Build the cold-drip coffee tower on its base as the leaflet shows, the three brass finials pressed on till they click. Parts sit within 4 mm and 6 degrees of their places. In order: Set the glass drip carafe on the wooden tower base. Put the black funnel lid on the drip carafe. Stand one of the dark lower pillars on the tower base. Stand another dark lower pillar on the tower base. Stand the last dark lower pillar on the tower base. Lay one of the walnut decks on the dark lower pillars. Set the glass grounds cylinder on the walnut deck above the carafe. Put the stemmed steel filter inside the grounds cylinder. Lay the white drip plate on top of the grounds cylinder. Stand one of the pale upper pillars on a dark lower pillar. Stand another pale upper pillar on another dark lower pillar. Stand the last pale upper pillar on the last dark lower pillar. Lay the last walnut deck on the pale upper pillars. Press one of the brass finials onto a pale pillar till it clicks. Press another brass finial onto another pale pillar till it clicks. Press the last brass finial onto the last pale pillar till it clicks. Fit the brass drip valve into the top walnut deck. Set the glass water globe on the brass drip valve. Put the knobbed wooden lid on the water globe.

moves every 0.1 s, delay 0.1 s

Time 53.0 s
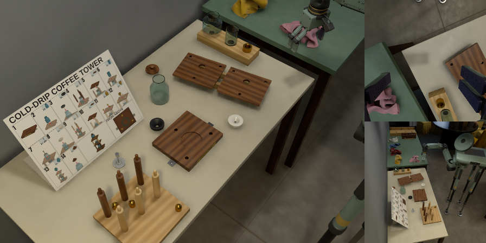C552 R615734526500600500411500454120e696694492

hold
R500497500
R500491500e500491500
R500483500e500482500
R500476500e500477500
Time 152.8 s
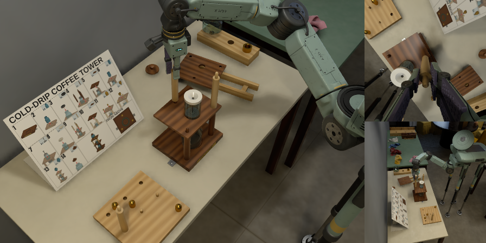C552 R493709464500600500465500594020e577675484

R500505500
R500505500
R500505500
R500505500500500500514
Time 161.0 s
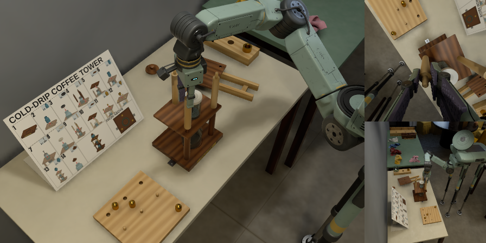C552 R504706433501600500465500594020e576671480

R500501500
R499503500
R499505500
R500505500
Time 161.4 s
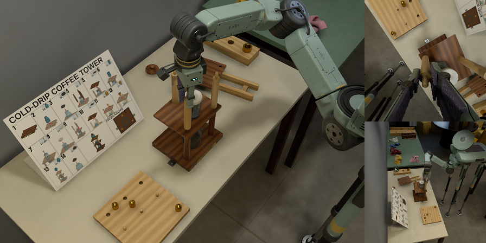C552 R503707433501600500465500594020e575672480

R500505500
R500505500
R500505500
R500505500
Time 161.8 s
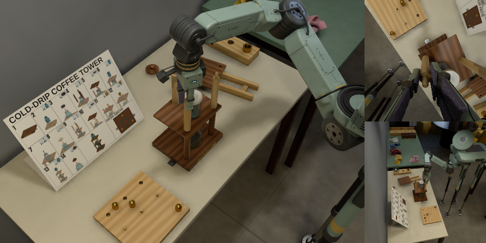C552 R503709433501600500465500594020e575673481

R500505500
R500505500
R500505500
R500504500499500500514
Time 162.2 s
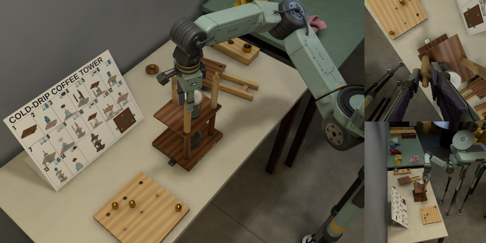C552 R503711433501600500465500594020e575673482

R500503500
R500501500500500500500
hold
hold
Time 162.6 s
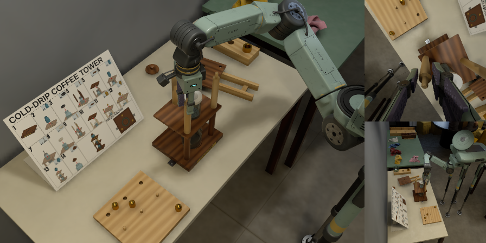C552 R503713433501600499465501594031e576674482

hold
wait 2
R500489500
R500478500
R500469500
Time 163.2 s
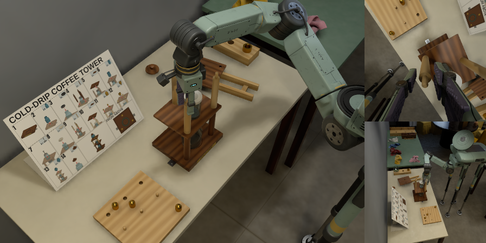C552 R503711433501600500465501594034e576673482

R500467502
R502470511500498500500
R505477524500497500503
R508487541500496500500
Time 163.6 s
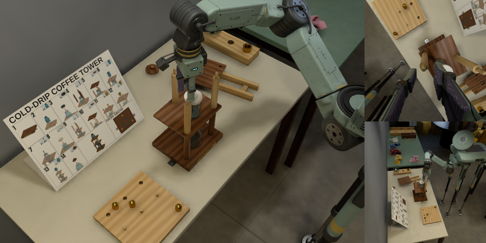C552 R504697435500600500464501593034e576668478

R510495554500494500510
R511503559500493500500
R512508562501492500512
R513513560501491500500
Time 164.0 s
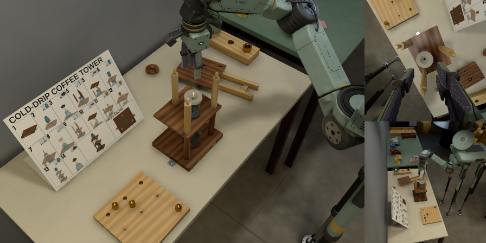C552 R508695456500600499457501590044e585671485

R513518559500491500512
R513523556500491500500
R512527555501490500511e525511513
R510531553501490500500e523510511
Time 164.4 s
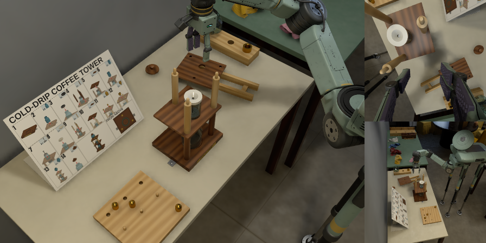C552 R514702481500600499445501583059e595679494

R508534552501490500511e517517511
R503538551501490500500e509523511
R499539551501490500511e505513506
R495537550501490500500e499509503
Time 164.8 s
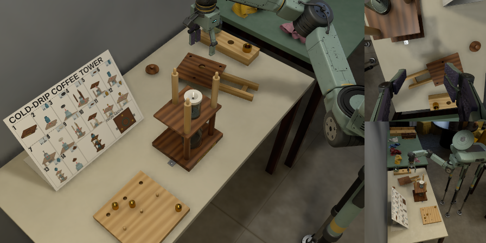C552 R517717504500600499433501574074e602686499

R493536550501490501512e492515503
R490538549500490501500
R488540548501490501500
R487541544501491501500
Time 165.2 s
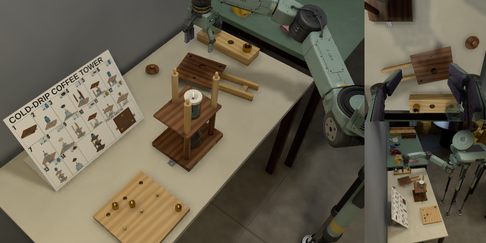C552 R515733526501600499422501563089e599693500

R488545541501491500500
R488551536501492500500
R489553529502493501500
R492550520502494501500
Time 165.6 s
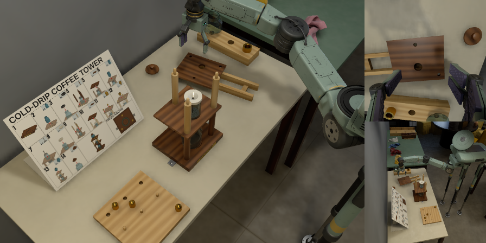C552 R511753544501600498415502552089e587703499

R495545512501495501500
R496532504501497501500
R498520501501498500500
R499509500
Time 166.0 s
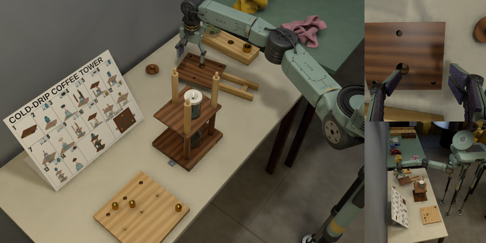C552 R509772550500600499411501546089e582713498

hold
hold
hold
hold
hold
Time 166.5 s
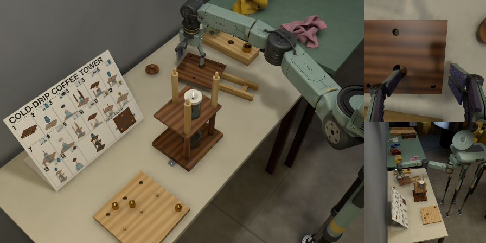C552 R509774550500600500411500545089e582714498

R499500500
hold
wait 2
R501508500
R501515499500500500473
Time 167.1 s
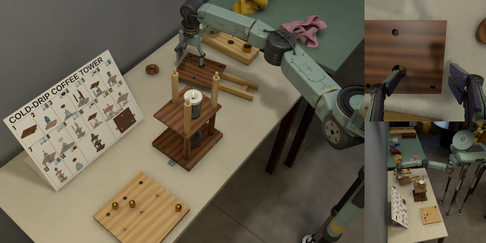C552 R508774550500600500411500545089e582714497

R501512499
R500503500
hold
hold
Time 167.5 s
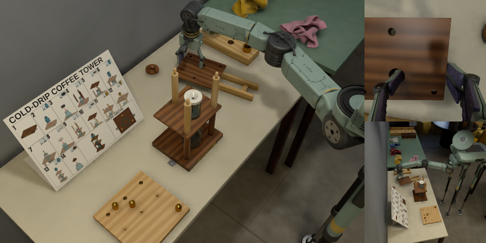C552 R509778550500600500411500545079e582716498

hold
hold
hold
hold
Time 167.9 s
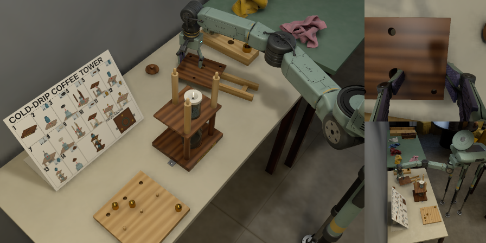C552 R509778550500600500411500545075e582716498

hold
R500490500500501500500
R500477500500502500500
R501461500500506500500
R502450499500511500500
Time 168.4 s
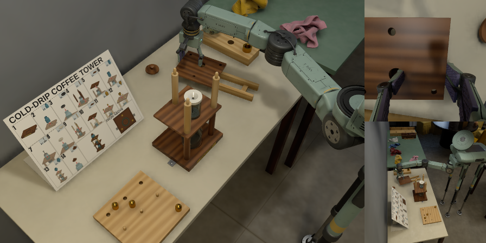C552 R509774550500600500411500546075e583714498

R504444497500515500500
R506441495499518500500
R508440493499520499500
R512440490499521499500
